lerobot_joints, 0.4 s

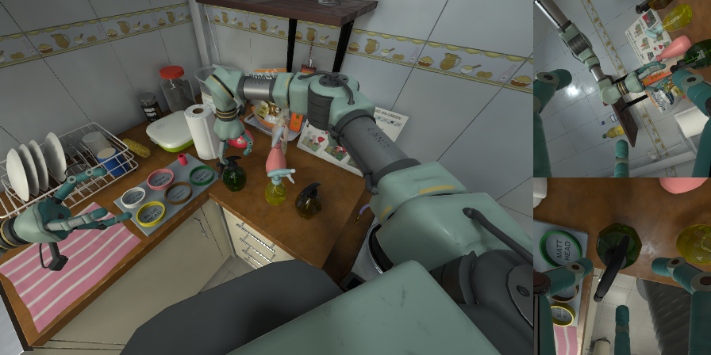R joints 91 17 -99 62 -116 96 2, 634 -121 198, 5 1 -100, -97 -24 -5, 73, tips 0 -45 147, 39 23 146, -38 22 147. L joints 38 60 -46 94 -42 70 68, 471 198 298, 9 -100 0, 0 0 -100, 120, tips 0 68 147, 59 -34 146, -59 -34 146. Torso joints 501. Base. Head -22 49. Camera 99 -28 673, 61 -25 -75, -38 -92 0
{"right_j1.pos": 91.0, "right_j2.pos": 17.2, "right_j3.pos": -98.6, "right_j4.pos": 62.1, "right_j5.pos": -116.4, "right_j6.pos": 96.3, "right_j7.pos": 1.7, "right_grip.pos": 52, "right_thumb_x.pos": 0.0, "right_thumb_y.pos": -44.6, "right_thumb_z.pos": 146.7, "right_index_x.pos": 38.8, "right_index_y.pos": 22.6, "right_index_z.pos": 146.4, "right_middle_x.pos": -38.3, "right_middle_y.pos": 22.5, "right_middle_z.pos": 146.8, "left_j1.pos": 38.2, "left_j2.pos": 60.2, "left_j3.pos": -45.8, "left_j4.pos": 94.2, "left_j5.pos": -41.8, "left_j6.pos": 70.5, "left_j7.pos": 68.4, "left_grip.pos": 85, "left_thumb_x.pos": 0.0, "left_thumb_y.pos": 68.0, "left_thumb_z.pos": 146.6, "left_index_x.pos": 59.3, "left_index_y.pos": -33.9, "left_index_z.pos": 146.4, "left_middle_x.pos": -58.7, "left_middle_y.pos": -34.2, "left_middle_z.pos": 146.5, "t1.pos": 501.0, "forward.pos": 0.0, "left.pos": 0.0, "turn_left.pos": 0.0, "pan.pos": -22.4, "tilt.pos": 48.7}

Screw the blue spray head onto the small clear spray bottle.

{"right_j1.pos": 93.0, "right_j2.pos": 22.4, "right_j3.pos": -100.2, "right_j4.pos": 70.3, "right_j5.pos": -115.2, "right_j6.pos": 96.5, "right_j7.pos": -23.4, "right_grip.pos": 52, "right_thumb_x.pos": 0.0, "right_thumb_y.pos": -45.4, "right_thumb_z.pos": 146.7, "right_index_x.pos": 39.2, "right_index_y.pos": 22.4, "right_index_z.pos": 147.1, "right_middle_x.pos": -38.7, "right_middle_y.pos": 22.8, "right_middle_z.pos": 146.9, "left_j1.pos": 38.2, "left_j2.pos": 60.2, "left_j3.pos": -45.8, "left_j4.pos": 94.2, "left_j5.pos": -41.8, "left_j6.pos": 70.5, "left_j7.pos": 68.5, "left_grip.pos": 85, "left_thumb_x.pos": 0.0, "left_thumb_y.pos": 68.0, "left_thumb_z.pos": 146.7, "left_index_x.pos": 59.1, "left_index_y.pos": -33.9, "left_index_z.pos": 146.4, "left_middle_x.pos": -58.4, "left_middle_y.pos": -34.2, "left_middle_z.pos": 147.2, "t1.pos": 500.7, "forward.pos": 0.1, "left.pos": 0.0, "turn_left.pos": 0.0, "pan.pos": -22.3, "tilt.pos": 48.7}
